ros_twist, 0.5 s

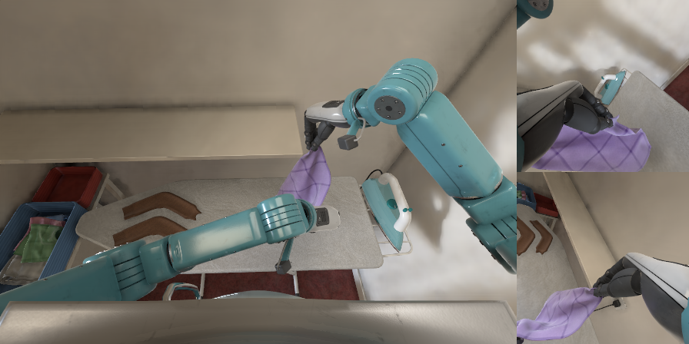R 439 -128 1308, 0 0 -100, 83 56 0, 0, tips 16 45 125, 23 52 126, 5 48 126. L 317 -134 1164, 40 5 -92, -13 99 -1, 0, tips 15 -40 124, 21 -48 125, 5 -46 125. Base. Head 0 54. Camera 84 0 1699, 58 0 -81, 0 -100 0

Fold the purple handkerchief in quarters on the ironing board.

right_twist: {linear: {x: -0.001, y: -0.063, z: -0.004}, angular: {x: 0.00, y: 0.00, z: -0.25}}
right_gripper: {position: 0.001}
right_thumb: {thumb_x: 0.000, thumb_y: 0.000, thumb_z: 0.000}
right_index: {index_x: 0.000, index_y: 0.000, index_z: 0.000}
right_middle: {middle_x: 0.000, middle_y: 0.000, middle_z: 0.000}
left_twist: {linear: {x: -0.036, y: 0.038, z: 0.095}, angular: {x: -0.05, y: 0.35, z: 0.06}}
left_gripper: {position: 0.000}
left_thumb: {thumb_x: 0.000, thumb_y: 0.000, thumb_z: 0.000}
left_index: {index_x: 0.000, index_y: 0.000, index_z: 0.000}
left_middle: {middle_x: 0.000, middle_y: 0.000, middle_z: 0.000}
cmd_vel: {linear: {x: 0.000, y: 0.000}, angular: {z: 0.000}}
head: {pan: 0.00, tilt: 0.00}
